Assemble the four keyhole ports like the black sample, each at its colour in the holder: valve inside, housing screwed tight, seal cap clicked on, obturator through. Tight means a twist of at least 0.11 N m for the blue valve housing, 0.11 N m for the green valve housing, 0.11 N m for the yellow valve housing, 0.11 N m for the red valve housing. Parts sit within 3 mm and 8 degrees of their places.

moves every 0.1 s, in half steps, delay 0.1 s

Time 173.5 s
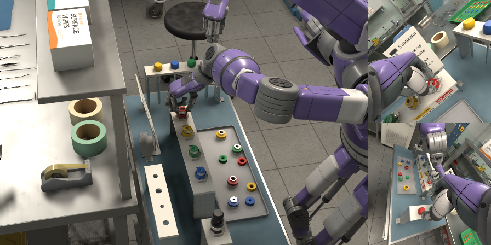C543 R528752622500600500460500408041t515519625i523575626m507575625r490540566e588731688 L500783570500600501600500503021t515473625i524437626m507437625r490459562e556717503

Lt500509500i500488500m500489500r500501502
Li500489500m500490500r500501503
Lm500493500r500501503
Lr500500503
hold
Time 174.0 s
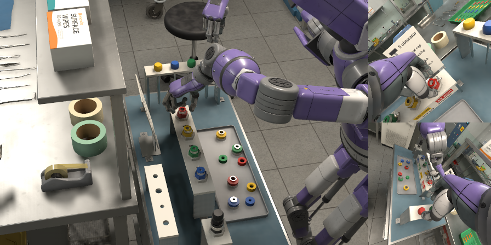C543 R528752622500600500460500408041t515519625i523575626m507575625r490540566e588731688 L500783570500600501600500502042t515482625i524425626m507425625r490460566e556717503

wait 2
L500496500
L502482500
L508468501
L535472504
L562486509e509472495
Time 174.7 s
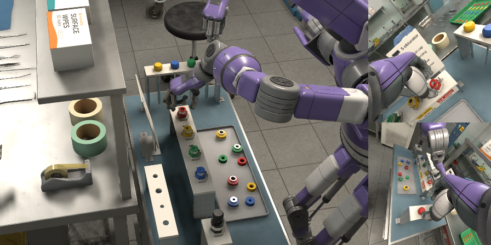C543 R528752622500600500460500408041t515519625i523575626m507575625r490540566e588731688 L502778570500600501600500503042t515482625i524424626m507425625r490460566e557715501

L578514511498500500500
L584536512
L578546512
L572552511
L558556509
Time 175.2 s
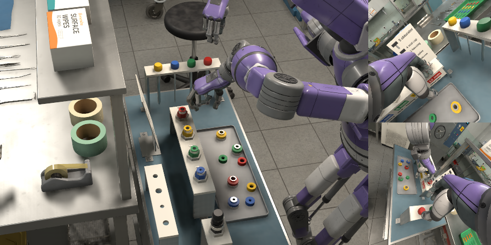C543 R528752622500600500460500408041t515519625i523575626m507575625r490540566e588732688 L522785573500600500600500502042t515482625i524424626m507425625r490460566e556715502

L545560507e490522515
L531556504
L521552503
L514552502
L506548501
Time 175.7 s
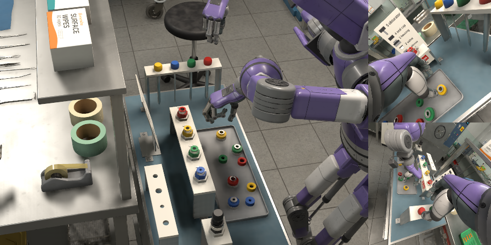C543 R528752622500600500460500408041t515519625i523575626m507575625r490540566e588731688 L531799574500600500600500502042t515482625i524424626m507425625r490460566e554723506

L502540500
L502532500
L502520500
hold
hold
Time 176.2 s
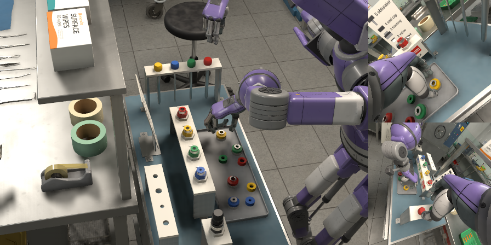C543 R528752622500600500460500408041t515519625i523575626m507575625r490540566e588731688 L532808574500600500600500502042t515482625i524424626m507425625r490460566e553728507

L500512500e499502504
L498524500
L498528500
L500524500e498528498
L502514500e500522496
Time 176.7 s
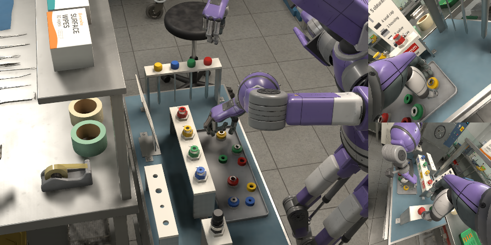C543 R528752622500600500460500408041t515519625i523575626m507575625r490540566e588732688 L532812575500600500600500502042t515482625i524424626m507425625r490460566e552731507

L500504500
hold
L500502500
Lt500495500i500504500m500503500
Lt500493500i500506500m500505500
